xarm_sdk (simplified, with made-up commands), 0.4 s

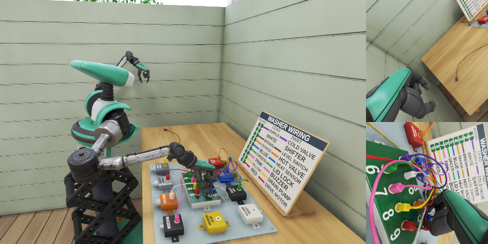R 306 -608 61, 4 -47 -88, 100 9 0, 0, tips 9 37 124, 17 58 126, 7 45 63, -10 43 56, -22 42 51. L 423 387 379, 0 -1 -100, -85 52 0, 16, tips 15 -25 124, 16 -68 125, 7 -43 74, -10 -40 65, -21 -39 60. Base. Camera -155 -1183 594, 48 82 -32, 86 -51 0
right.set_servo_cartesian([305.7, -607.8, 60.7, 179.8, 28.1, 94.9])
right.set_gripper_position(0)
right.move_thumb(8.8, 36.6, 123.5)
right.move_index(17.2, 57.8, 126.0)
right.move_middle(6.6, 44.6, 62.7)
right.move_ring(-10.4, 42.8, 56.2)
right.move_little(-21.9, 41.7, 50.8)
left.set_servo_cartesian([422.7, 387.2, 379.2, -179.8, -0.5, -121.6])
left.set_gripper_position(140)
left.move_thumb(15.2, -25.1, 124.1)
left.move_index(15.5, -68.3, 125.1)
left.move_middle(6.5, -43.4, 73.9)
left.move_ring(-9.5, -40.2, 65.5)
left.move_little(-21.4, -38.9, 59.9)
base.move(0.0, 0.0, 0.0)

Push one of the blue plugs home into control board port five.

right.set_servo_cartesian([305.8, -609.4, 62.2, 179.9, 28.1, 94.9])
right.move_thumb(16.3, 48.8, 119.7)
right.move_index(18.7, 43.0, 120.9)
right.move_middle(6.6, 44.7, 63.6)
right.move_ring(-10.6, 43.0, 56.1)
right.move_little(-21.4, 41.3, 51.3)
left.set_servo_cartesian([422.9, 386.3, 379.6, -179.9, -0.5, -121.6])
left.set_gripper_position(137)
left.move_thumb(15.7, -25.9, 124.4)
left.move_index(15.2, -68.8, 125.1)
left.move_ring(-9.5, -40.2, 65.2)
left.move_little(-21.2, -38.9, 60.0)
base.move(0.1, -0.3, 0.0)
